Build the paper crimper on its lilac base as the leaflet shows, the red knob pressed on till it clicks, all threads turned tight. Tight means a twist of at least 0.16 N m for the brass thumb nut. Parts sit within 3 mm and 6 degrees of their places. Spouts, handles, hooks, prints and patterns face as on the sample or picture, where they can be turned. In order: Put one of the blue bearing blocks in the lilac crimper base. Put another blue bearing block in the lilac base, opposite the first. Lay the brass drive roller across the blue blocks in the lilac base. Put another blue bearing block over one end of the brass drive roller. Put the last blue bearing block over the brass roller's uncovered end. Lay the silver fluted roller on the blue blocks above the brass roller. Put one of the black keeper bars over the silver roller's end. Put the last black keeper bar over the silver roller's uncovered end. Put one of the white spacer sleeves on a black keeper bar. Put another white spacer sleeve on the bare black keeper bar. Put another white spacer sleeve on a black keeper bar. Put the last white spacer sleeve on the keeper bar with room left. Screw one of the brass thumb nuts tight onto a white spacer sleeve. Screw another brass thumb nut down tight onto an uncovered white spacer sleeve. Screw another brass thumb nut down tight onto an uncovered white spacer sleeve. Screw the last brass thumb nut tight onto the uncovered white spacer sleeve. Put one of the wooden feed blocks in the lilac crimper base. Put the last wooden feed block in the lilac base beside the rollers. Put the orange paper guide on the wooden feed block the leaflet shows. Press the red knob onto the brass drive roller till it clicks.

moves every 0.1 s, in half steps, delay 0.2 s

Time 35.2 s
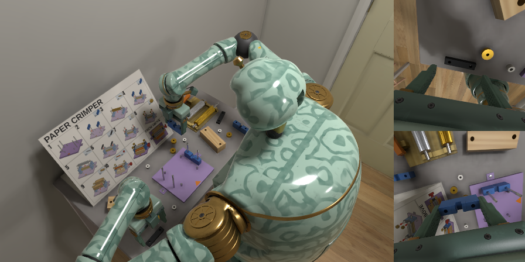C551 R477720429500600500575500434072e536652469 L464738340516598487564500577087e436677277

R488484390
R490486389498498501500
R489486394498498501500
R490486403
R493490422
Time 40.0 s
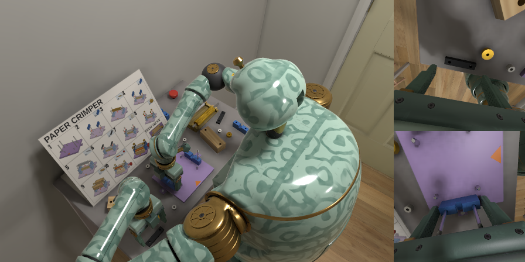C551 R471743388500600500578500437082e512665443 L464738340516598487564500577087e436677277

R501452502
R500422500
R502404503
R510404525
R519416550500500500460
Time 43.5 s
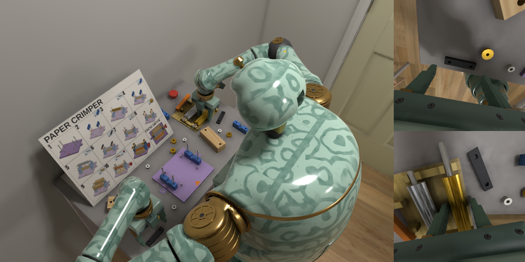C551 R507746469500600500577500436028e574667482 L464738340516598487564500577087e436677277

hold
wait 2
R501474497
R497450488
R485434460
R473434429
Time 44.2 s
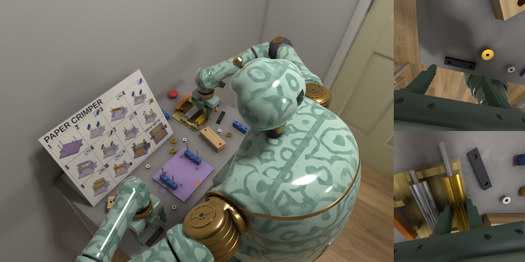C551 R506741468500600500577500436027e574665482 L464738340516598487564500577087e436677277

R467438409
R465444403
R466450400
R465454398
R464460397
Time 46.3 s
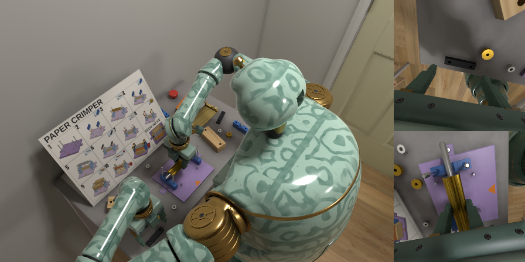C551 R483735402500600500577500436026e523660458 L464738340516598487564500577087e436677277

R502520499
R500518500
R500516500
R500510500
R502502499
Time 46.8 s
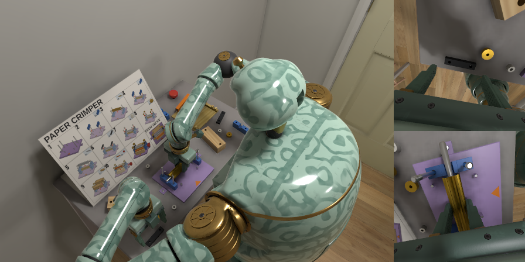C551 R482742402500600500577500436026e523665457 L464738340516598487564500577087e436677277

hold
hold
R502500499500500500510
hold
hold
hold
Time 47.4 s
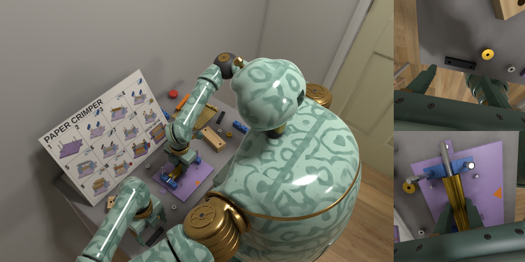C551 R482743402500600500577500436031e523665457 L464738340516598487564500577087e436677277

R500488500
R500466500
R504438502
R509414506
R526414521500502500500
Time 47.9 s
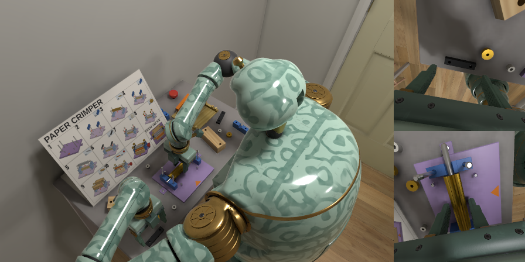C551 R482738402500600500577500436037e523663458 L464738340516598487564500577087e436677277

R551432540
R573460557500502500540
R582482568499502498540
R584500571499504498530
R585512573
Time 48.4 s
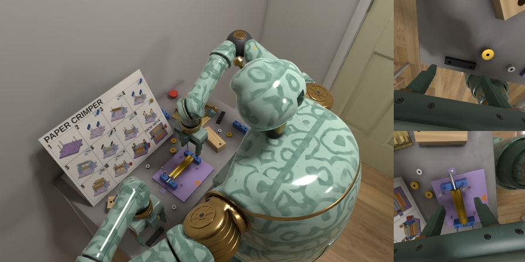C551 R496721413499600500576501435077e538649470 L464738340516598487564500577087e436677277

R585518573502502499500
R585522573
R584522571501504497500
R584524571501504497500
R583528572
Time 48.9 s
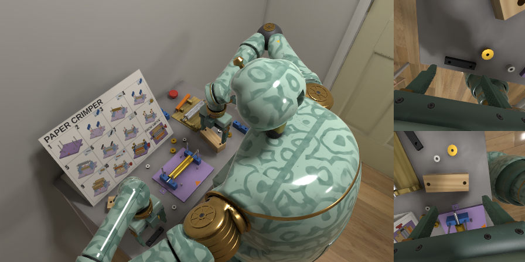C551 R518726431499600500574500433087e567653481 L464738340516598487564500577087e436677277

R582534570502502499500
R579538567502504499500
R574540563
R561534555502502499500
R546526539
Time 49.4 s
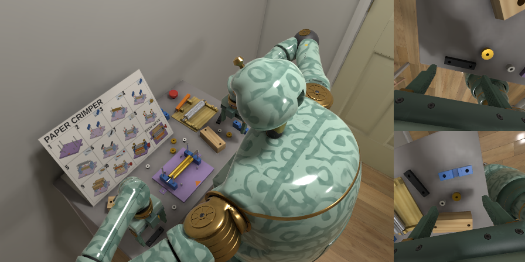C551 R538734449500600500573500431087e601660480 L464738340516598487564500577087e436677277

R527516523
R512508511
hold
hold
hold
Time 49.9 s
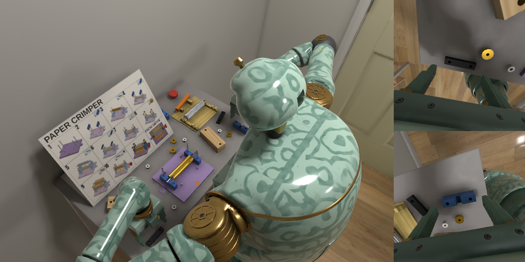C551 R545738455500600500572500431087e610661477 L464738340516598487564500577087e436677277

R500514500
R500530500
R500536500
R500528500
R502516499
hold
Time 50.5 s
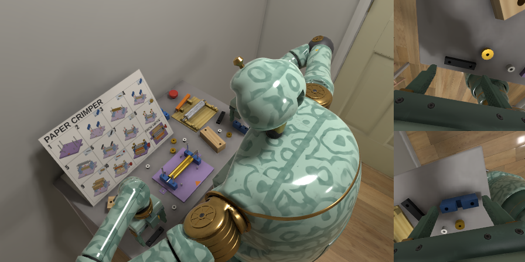C551 R544745455500600500572500431087e608663477 L464738340516598487564500577087e436677277

hold
R500498500500500500474
hold
hold
hold
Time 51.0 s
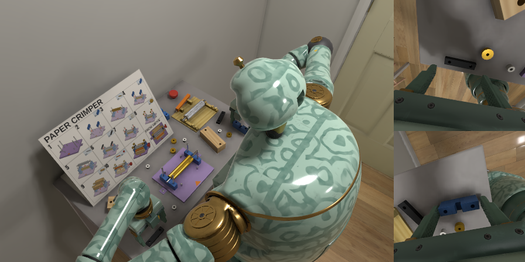C551 R545745455500600500572500431072e608663477 L464738340516598487564500577087e436677277

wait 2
R499478498
R494456494
R472448476
R448450458500498500500
R429456445
R422462439500496500500e378474523
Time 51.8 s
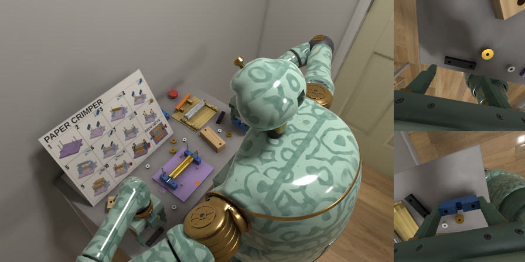C551 R541737452500600500572500431072e602661479 L464738340516598487564500577087e436677277

R421466437
R421464437498496501500
R420464436
R420464436498496501500
R421466437
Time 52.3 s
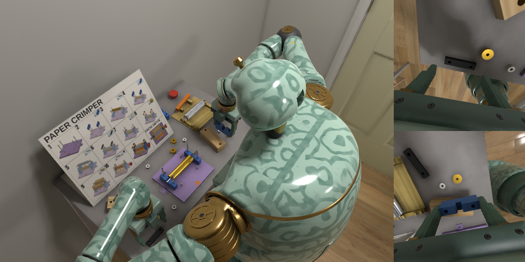C551 R520727436500600501575500433072e569654482 L464738340516598487564500577087e436677277

R422464439500498500500
R426466441500496500500
R431468445
R446476457
R464484471
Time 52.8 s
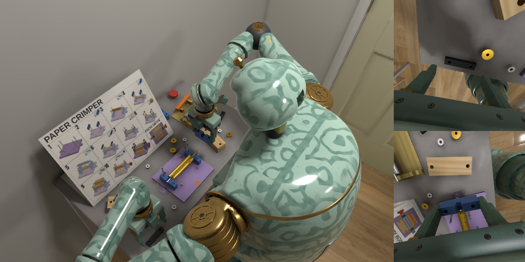C551 R500718420501600501576500436072e543646472 L464738340516598487564500577087e436677277

R483492485499498503500
hold
R500498500
hold
R500502500
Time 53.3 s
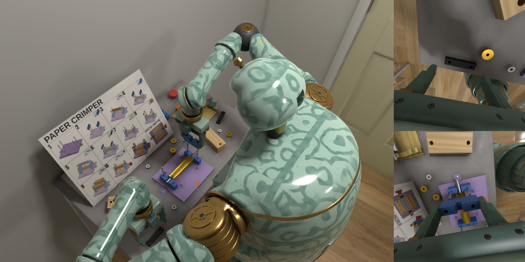C551 R493716415500600500577500436072e538645469 L464738340516598487564500577087e436677277

R502512499
R503524501
R501526502
R501524502
R500520500
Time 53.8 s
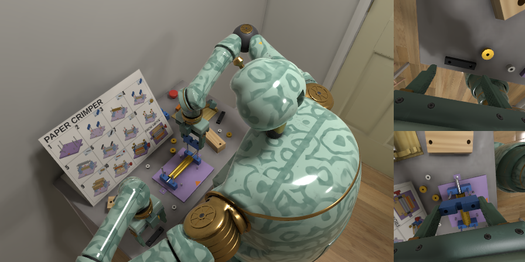C551 R493718415500600500577500436072e538646469 L464738340516598487564500577087e436677277

R502518499
R502516499
R502514499
hold
R500502500
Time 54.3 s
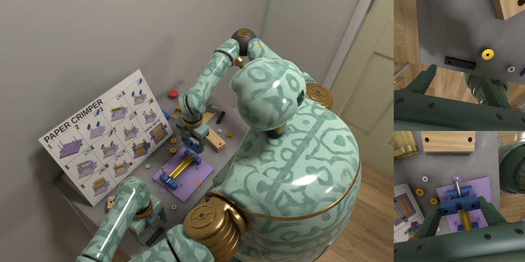C551 R493724415500600500577500436072e537651469 L464738340516598487564500577087e436677277

hold
hold
R502512499
R502528499
R500540500
R500542500
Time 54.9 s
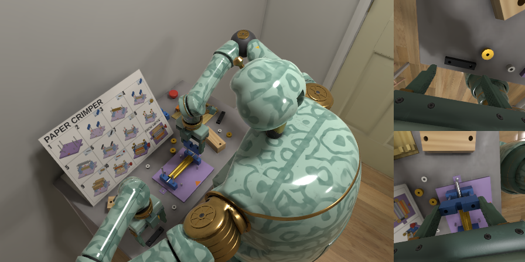C551 R493727415500600500577500436072e537653469 L464738340516598487564500577087e436677277

R502534499
R502522499
R501510502
hold
R500500500
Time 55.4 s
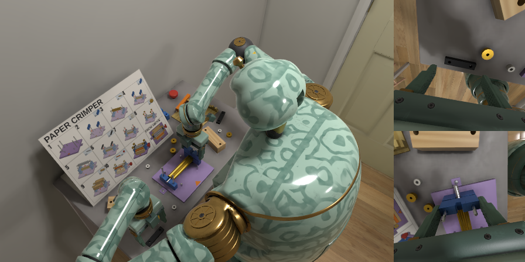C551 R493735415500600501577500436072e536659469 L464738340516598487564500577087e436677277

hold
R502500499500500500510
hold
hold
hold
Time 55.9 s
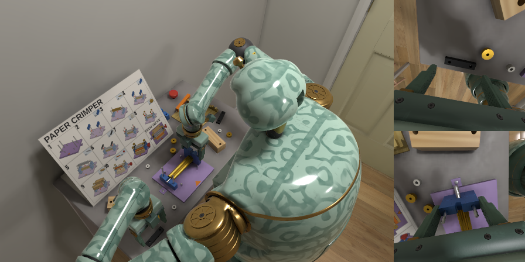C551 R493735415500600500577500436082e536659469 L464738340516598487564500577087e436677277

R500494500
R500474500
R500450500
R505424504
R510410515498500501500
R518430548497502502500
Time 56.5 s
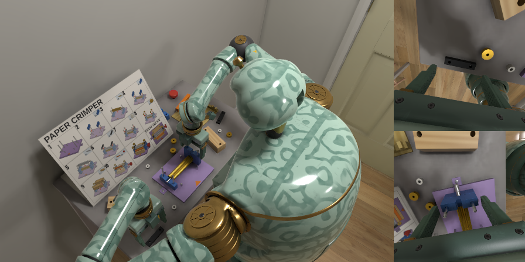C551 R493729415500600500577500436082e537652470 L464738340516598487564500577087e436677277

R523462581495504503504
R517488604493504504500
R502500610493504504500
R478508607493504504500
R456512600494504506500
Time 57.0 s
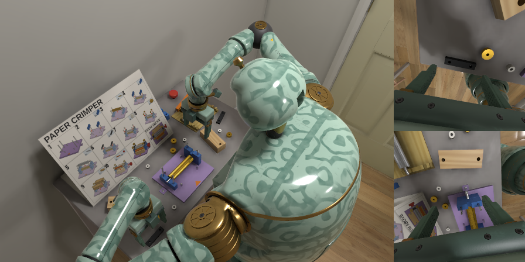C551 R497716433497600496576500435086e558649479 L464738340516598487564500577087e436677277

R437516589494504506500
R420516578494504506500
R413518571494504506500
R412520569496504508500
R412522569496504508500
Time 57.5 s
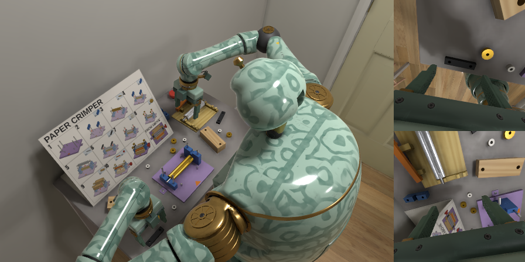C551 R483720457492599490573499432086e556657479 L464738340516598487564500577087e436677277

R413526568496504508500
R428544554497504507500
R448564538
R470564520
R487552506
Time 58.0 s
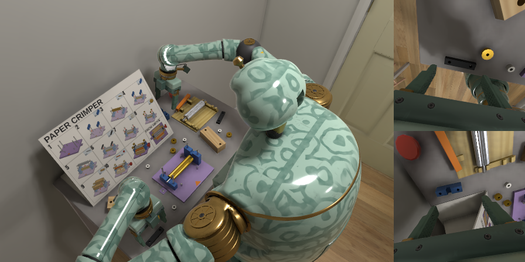C551 R463729473487598485571499430086e540667471 L463738340516598487564500577087e436677277

R496528498
hold
R501500497
R502500499498500501500
hold
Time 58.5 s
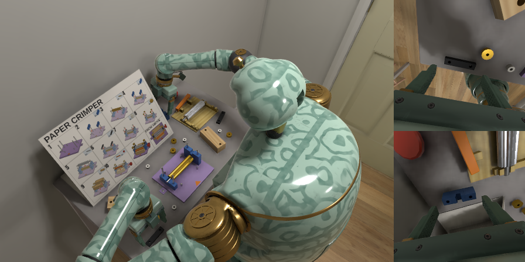C551 R460738475486598486571500430086e538671469 L464738340516598487564500577087e436677277

hold
R499516498
R499534498
R499538498
R500532500
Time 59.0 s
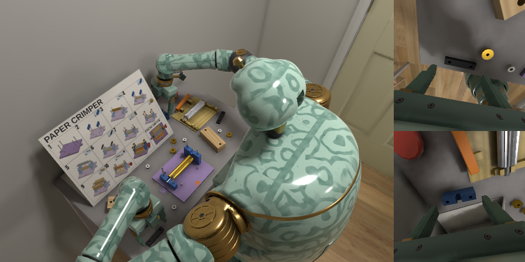C551 R460740475486598485571499430086e537673468 L464738340516598487564500577087e436677277

R500518500
hold
R502498499
R502498499500500500474
hold
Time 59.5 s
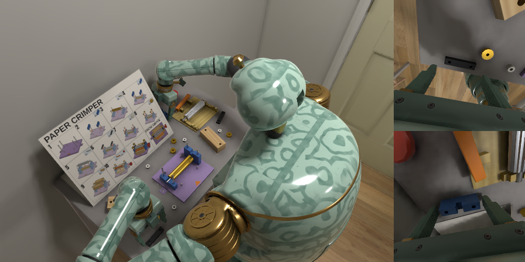C551 R460746475486598485571499430086e537675467 L464738340516598487564500577087e436677277

hold
hold
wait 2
R502476499
R502450499
R500420500e510452515
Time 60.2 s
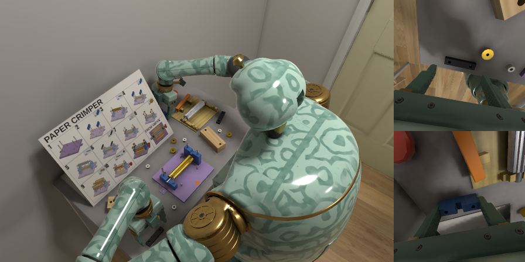C551 R460744475486598485571499430072e537675468 L464738340516598487564500577087e436677277

R500402500e509442513
R500390500e510440510
R504390495e511442509
R514396481
R524410460
